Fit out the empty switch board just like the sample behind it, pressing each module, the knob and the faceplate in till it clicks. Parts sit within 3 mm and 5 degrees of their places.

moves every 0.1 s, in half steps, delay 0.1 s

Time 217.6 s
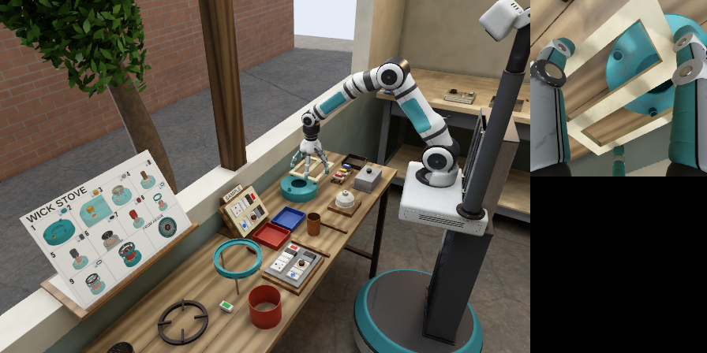C533 R542736624500600500418500558157t500413647i595469643m551570647r450570647l403468642e612613581

R477492395
R477492395
R477492395
R475492396
R477492397
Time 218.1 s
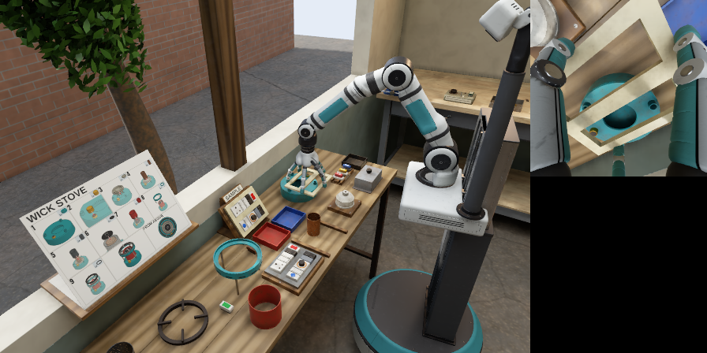C533 R535735595500600500418500558157t500413647i595469642m551570647r450570647l403468642e612610569

R477492395
R477492395
R475492396
R475492396i497501502m496489503r505489503
R477492395
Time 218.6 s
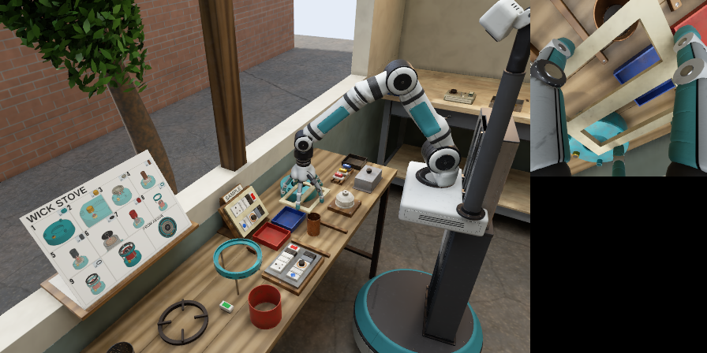C533 R529733565500600500418500558157t500413647i595469642m551570647r450570647l403468642e610610558

R477490395
R477492397i498501501
R477492397
R477492397
R477492397
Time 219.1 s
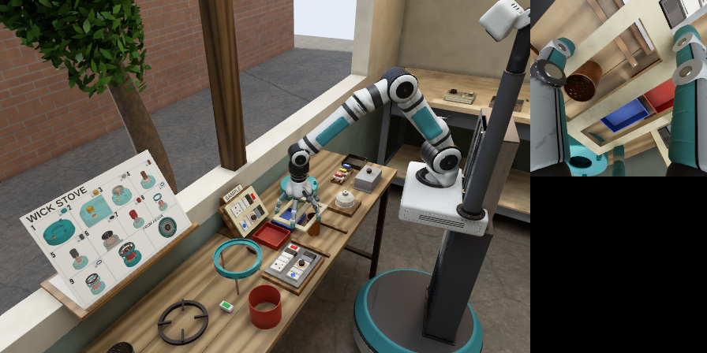C533 R522732536500600500418500558157t500413647i595469642m551569647r450570647l403468642e606612547

R477494395
R477498395
R477510399
R478526403
R484550424
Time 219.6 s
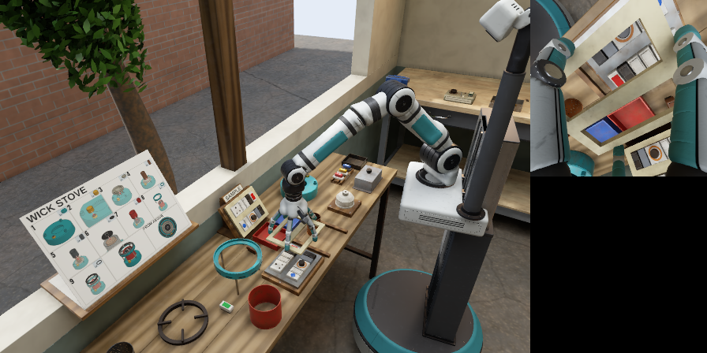C533 R515732506500600500418500558157t500413647i595469642m551569647r450570647l403468642e600620534

R490570450498498502500
R496570477
R499556494
R502532502
R504510503
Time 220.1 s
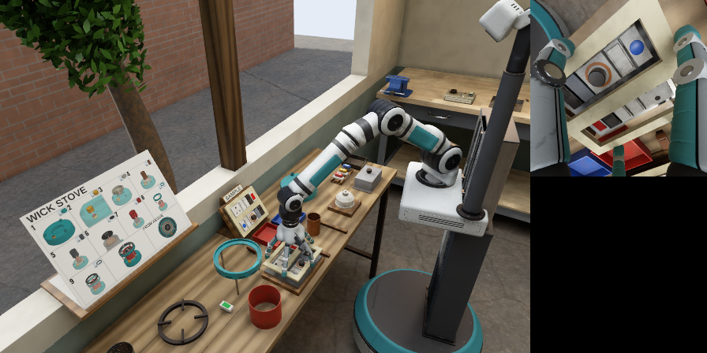C533 R512749494500600500418500557157t500413647i595469642m551569647r450570647l403468642e592631527

hold
hold
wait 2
R504496503
Ri497501502m497488502r504488503
R504496503
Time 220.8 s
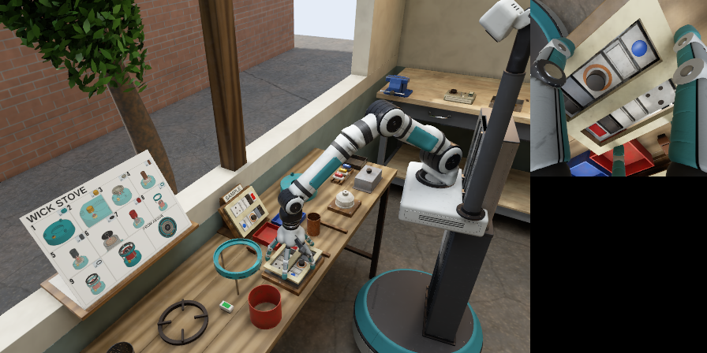C533 R512750494500600499418500557157t500413647i595469642m551569647r450570647l403468642e591632527

hold
Ri498501501m497489503
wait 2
R502500502500502500500
R500502502
R500502502
R502502500
